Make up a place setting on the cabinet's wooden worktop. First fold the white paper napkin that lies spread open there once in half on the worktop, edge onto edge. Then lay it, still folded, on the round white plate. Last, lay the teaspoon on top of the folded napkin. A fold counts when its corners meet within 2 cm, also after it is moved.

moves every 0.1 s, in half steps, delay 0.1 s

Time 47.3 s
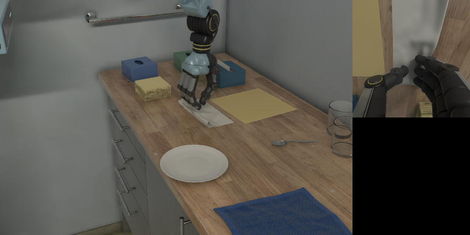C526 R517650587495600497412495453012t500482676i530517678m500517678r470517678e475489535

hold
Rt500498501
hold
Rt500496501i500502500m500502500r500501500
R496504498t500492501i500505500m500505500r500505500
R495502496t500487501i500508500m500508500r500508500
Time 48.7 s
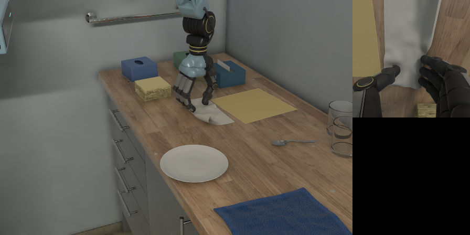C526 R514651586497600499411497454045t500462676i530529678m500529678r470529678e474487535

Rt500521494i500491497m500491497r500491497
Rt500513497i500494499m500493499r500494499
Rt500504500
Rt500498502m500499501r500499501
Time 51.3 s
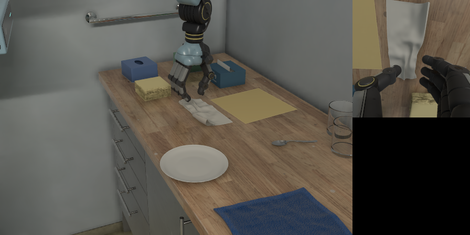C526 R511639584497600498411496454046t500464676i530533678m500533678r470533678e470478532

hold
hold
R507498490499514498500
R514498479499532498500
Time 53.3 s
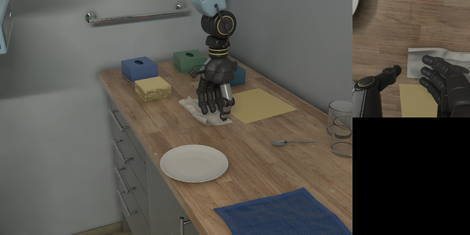C526 R531646555502600494460506591046t500464676i530533678m500533678r470533678e469478541

R500522500
R497518500
hold
R500504500
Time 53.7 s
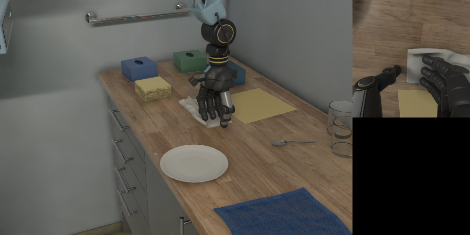C526 R531650555502600494460506591046t500464676i530533678m500533678r470533677e472483541

hold
hold
R491502492500508500500
R481502485500518500500r500501501
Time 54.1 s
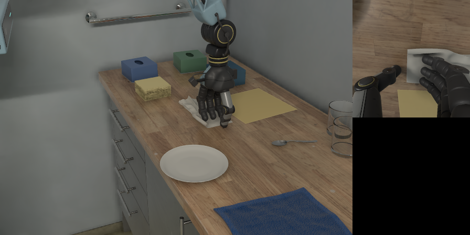C526 R531650555502600495460506591046t500464676i530533678m500533678r470533678e472483541

R469502479500526500500
R461502479497530500500r500501501
R457502480498530501500
R457502483498530501500
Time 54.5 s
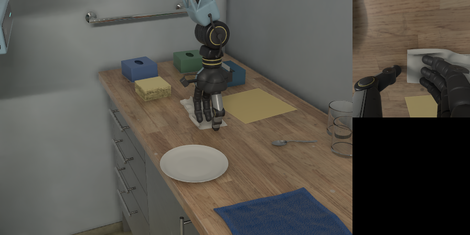C526 R525650551502600494478506597046t500464676i530533678m500533678r470533678e470480542

R457502483498530501500m500501500
R456502486498530501500
R455502487498530501500
R455502487498530501500
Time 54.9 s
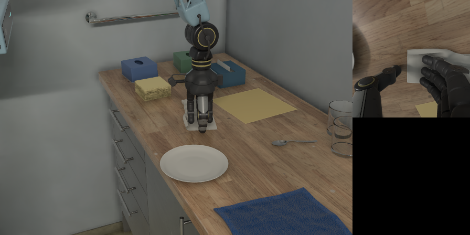C526 R516650548501600494500506600046t500464676i530533678m500534678r470533678e468477543

R454502490498530501500
R454502492498528501500r500501500
R452502494498528501500
R452502494500528503500
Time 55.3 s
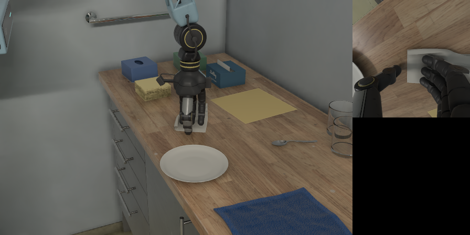C526 R507651546500600494521506598046t500464676i530533678m500534678r470534678e466474546

R454502495500528503500
R455502497498530501500m500500501
R453502498498530501500
R453502501498528501500
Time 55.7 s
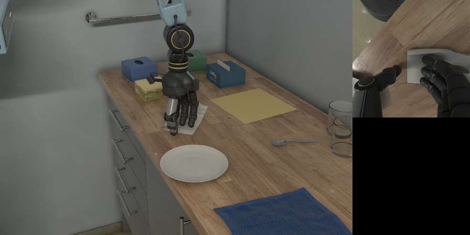C526 R497651545498600494541506591046t500464676i530533678m500534678r470534678e465472548

R453502501498528501500
R453502501500528503500
R452502504501528502500r500499500
R454502505500528500500
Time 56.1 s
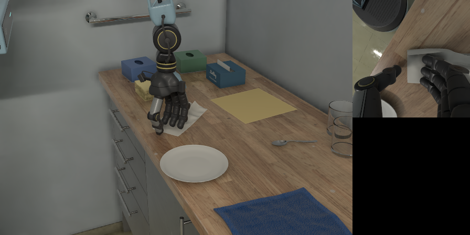C526 R488651545497600495559506581046t500464676i530533678m500533678r470534678e463470549

R454502505498528501500
R453502508498528501500
R453502508500530503500
R452502506500530503500
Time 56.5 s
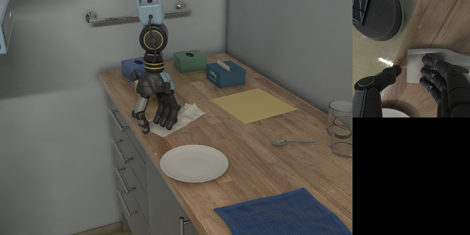C526 R479651546497600496574505567046t500464676i530533678m500534678r470533678e462468551

R454502505498528501500
R452502506500524500500m500499500
R452502506501524502500
R455502504500524503500
